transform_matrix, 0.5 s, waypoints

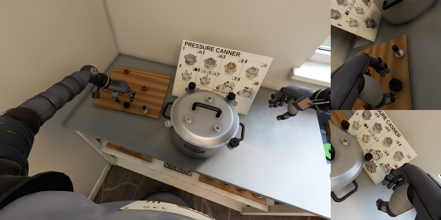R 482 -300 277, 0 0 -100, 96 27 0, 34, tips 16 22 124, 21 71 125, 4 72 125, -13 72 121, -28 74 109. L 562 319 66, 0 0 -100, -41 91 0, 44, tips 15 -17 124, 24 -76 125, 6 -76 125, -10 -40 66, -21 -39 60. Base. Head 12 57. Camera 119 14 729, 54 11 -84, 20 -98 0
right matrix: -0.267 0.964 0.000 0.482 0.964 0.267 -0.002 -0.300 -0.002 0.000 -1.000 0.277; gripper: 0.034; thumb: 0.016 0.022 0.124; index: 0.021 0.071 0.125; middle: 0.004 0.072 0.125; ring: -0.013 0.072 0.121; little: -0.028 0.074 0.109
left matrix: -0.911 -0.412 -0.002 0.562 -0.412 0.911 -0.004 0.319 0.003 -0.003 -1.000 0.066; gripper: 0.044; thumb: 0.015 -0.017 0.124; index: 0.024 -0.076 0.125; middle: 0.006 -0.076 0.125; ring: -0.010 -0.040 0.066; little: -0.021 -0.039 0.060
base: 0.000 0.000 0.000
head: 0.201 0.991

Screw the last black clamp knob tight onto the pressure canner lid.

right thumb: 0.015 0.022 0.124; index: 0.022 0.072 0.125
left matrix: -0.911 -0.412 -0.002 0.560 -0.412 0.911 -0.004 0.319 0.003 -0.003 -1.000 0.033; thumb: 0.016 -0.017 0.124; index: 0.024 -0.077 0.125; middle: 0.006 -0.075 0.125
base: 0.000 0.000 0.001
